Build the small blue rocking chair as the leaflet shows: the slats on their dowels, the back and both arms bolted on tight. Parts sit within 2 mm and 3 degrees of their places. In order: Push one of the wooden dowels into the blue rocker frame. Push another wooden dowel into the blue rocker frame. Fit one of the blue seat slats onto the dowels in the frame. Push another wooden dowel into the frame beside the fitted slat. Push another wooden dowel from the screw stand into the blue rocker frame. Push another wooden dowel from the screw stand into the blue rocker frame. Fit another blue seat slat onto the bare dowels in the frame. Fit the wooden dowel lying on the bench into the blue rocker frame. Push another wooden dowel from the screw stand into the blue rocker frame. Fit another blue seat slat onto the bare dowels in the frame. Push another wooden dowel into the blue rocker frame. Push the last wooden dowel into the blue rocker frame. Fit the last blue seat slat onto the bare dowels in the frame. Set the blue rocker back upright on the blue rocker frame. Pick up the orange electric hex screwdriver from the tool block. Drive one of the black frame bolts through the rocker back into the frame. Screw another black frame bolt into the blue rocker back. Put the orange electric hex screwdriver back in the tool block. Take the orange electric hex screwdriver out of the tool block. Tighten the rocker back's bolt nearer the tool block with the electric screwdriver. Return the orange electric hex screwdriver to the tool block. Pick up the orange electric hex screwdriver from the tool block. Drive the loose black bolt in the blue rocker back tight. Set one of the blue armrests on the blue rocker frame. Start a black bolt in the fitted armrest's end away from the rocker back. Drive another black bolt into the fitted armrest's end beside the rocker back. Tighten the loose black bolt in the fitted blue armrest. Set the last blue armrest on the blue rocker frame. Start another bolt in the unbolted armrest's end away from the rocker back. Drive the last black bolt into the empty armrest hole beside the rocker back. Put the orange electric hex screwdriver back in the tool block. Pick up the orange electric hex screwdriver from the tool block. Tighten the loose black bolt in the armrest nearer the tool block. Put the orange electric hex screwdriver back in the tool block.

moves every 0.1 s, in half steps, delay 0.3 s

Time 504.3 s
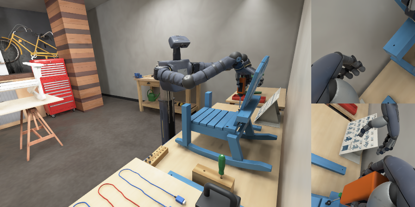C518 R644560509506600497582497557038t515520624i521571625m505574625r487565621l473568609e552545498 L681566537500600500448500585073t515497624i521409626m504409625r487409621l472407608e678538636

hold
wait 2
R499498501
R500500500
R500502500
R501504501
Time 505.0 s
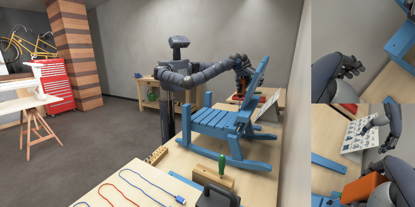C518 R644562510506600497582497557038t515520624i521571625m505574625r487565621l473568609e551547498 L681566537500600500448500585073t515497624i521409626m504409625r487409621l472407608e678538636

R501506501
R500508500
R499508501
hold
hold
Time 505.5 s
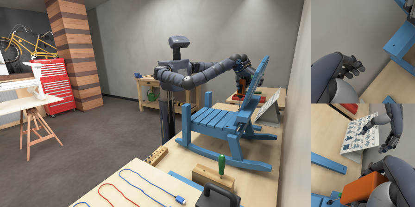C518 R644563510506600497582497557037t515520624i521571625m505574625r487565621l473568609e551547498 L681566537500600500448500585073t515497624i521409626m504409625r487409621l472407608e678538636

R500508497
Rt502532490m500486496r500498500
hold
hold
hold
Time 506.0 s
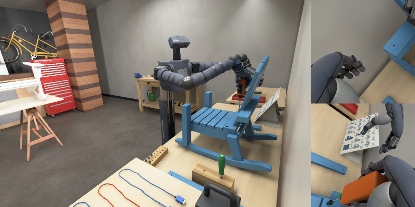C518 R644563510506600497582497557037t515520624i521571625m505574625r487565621l473568609e551547498 L681566537500600500448500585073t515497624i521409626m504409625r487409621l472407608e678538636

R501506499r500500499
R503504497
R501504499
R500504503
R497504503
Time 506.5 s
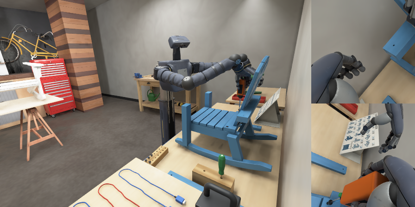C518 R644563510506600497582497557037t515521624i521571625m504574625r486565621l473568609e551547498 L681566537500600500448500585073t515497624i521409626m504409625r487409621l472407608e678538636

R496504501
R496504499
R497504497
R499504496
R499504496
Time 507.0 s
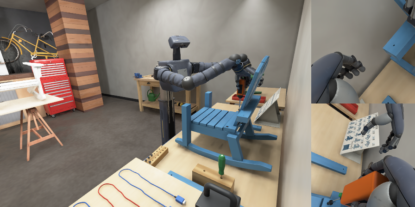C518 R644563510506600497582497557037t515521624i521571625m504574625r486566621l473568609e551548498 L681566537500600500448500585073t515497624i521409626m504409625r487409621l472407608e678538636

R501504496
R503504497
hold
R500504503
hold
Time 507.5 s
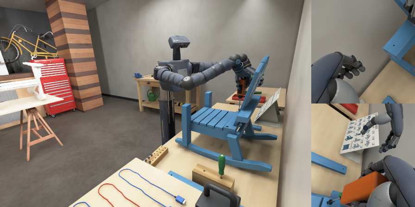C518 R644563509506600497582497557037t515521624i521571625m504574625r486566621l473568609e551547498 L681566537500600500448500585073t515497624i521409626m504409625r487409621l472407608e678538636

hold
hold
hold
R499496499
R499486499e500486497
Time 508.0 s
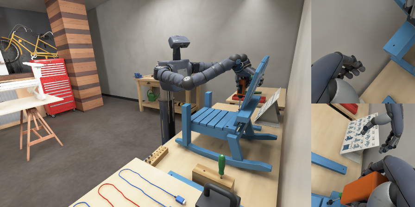C518 R644563510506600497582497557037t515521624i521571625m504574625r486566621l473568609e551547498 L681566537500600500448500585073t515497624i521409626m504409625r487409621l472407608e678538636

R500478500e501484499
R499476501e501484499
R500484503
R499492501
hold
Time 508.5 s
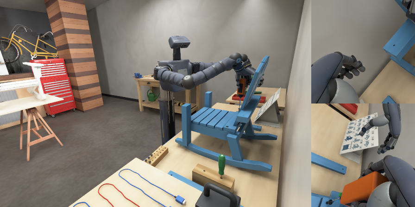C518 R644560510506600497582497557037t515521624i521571625m504574625r486566621l473568609e551545498 L681566537500600500448500585073t515497624i521409626m504409625r487409621l472407608e678538636

hold
R504504499
R507510499
R506510500
R503506500
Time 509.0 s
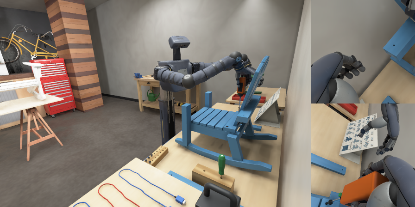C518 R644560509506600497582497557037t515521624i521571625m504574625r486566621l473568609e552545498 L681566537500600500448500585073t515497624i521409626m504409625r487409621l472407608e678538636

hold
hold
hold
R503502500
R506504500
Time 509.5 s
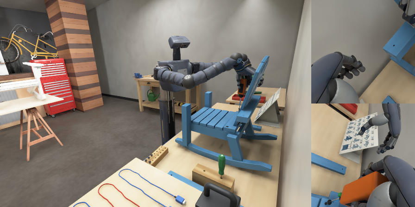C518 R645561509506600497582497557037t515521624i521571625m504574625r486566621l473568609e552545499 L681566537500600500448500585073t515497624i521409626m504409625r487409621l472407608e678538636

R506502500
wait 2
R500500500
hold
R503502500
R507502499
R507504499
R506508500 L500500500
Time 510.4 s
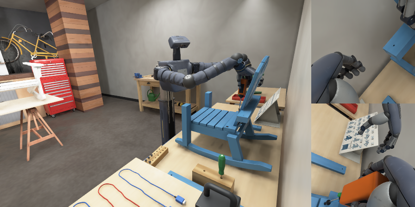C518 R646562509505600497582497557037t515521624i521571625m504574625r486566621l473568609e553545499 L681566537500600500448500585073t515497624i521409626m504409625r487409621l472407608e678538636

R503510500
R501512501t502533489i500483496m500485495
R500512500
hold
hold
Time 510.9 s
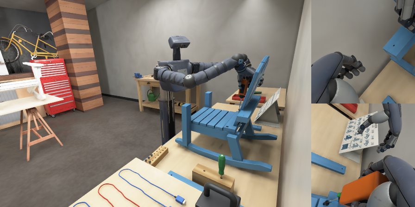C518 R647563509505600497582498557037t515521624i521571625m504575626r486566621l473568609e554545500 L681566537500600500448500585073t515497624i521409626m504409625r487409621l472407608e678538636

hold
R503510497
R503508497
R503508500
hold
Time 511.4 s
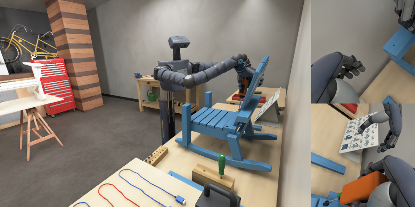C518 R647563509506600497582497557037t514521624i522571626m504575626r486566621l473568609e554545500 L681566537500600500448500585073t515497624i521409626m504409625r487409621l472407608e678538636

R499508501
hold
R499508499
R499508496
R500508494t504533490
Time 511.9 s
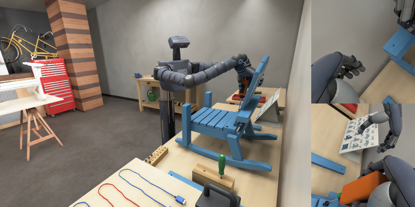C518 R647563509505600497582497557037t514521624i522571626m504575626r486566621l473568609e554545500 L681566537500600500448500585073t515497624i521409626m504409625r487409621l472407608e678538636

R500508494
R501508496
R503508497
R503508500
hold
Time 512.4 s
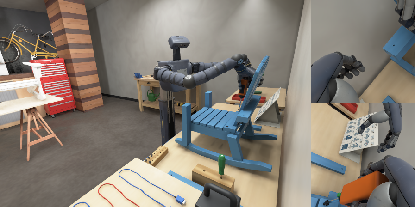C518 R647563509506600497582497557037t515521624i522571626m504575626r486566621l473568609e554546499 L681566537500600500448500585073t515497624i521409626m504409625r487409621l472407608e678538636

hold
Rt504532490r501499500
hold
hold
hold
